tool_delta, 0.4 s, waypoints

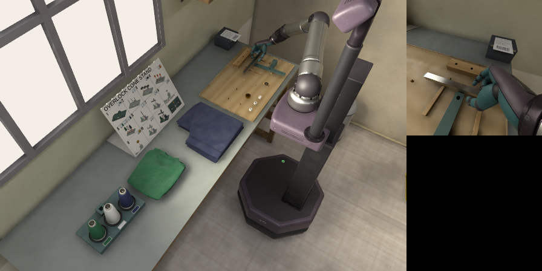R 335 1328 1620, -28 86 -42, -84 0 55, 19, tips 15 23 124, 15 70 125, 6 43 74, -10 40 66, -21 39 60. Base. Camera 1363, 1 79 61, 100 -1 0

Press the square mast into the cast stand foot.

R498500502500500500496t500505500i500496500m500500499r500500500l500500499 B500500500
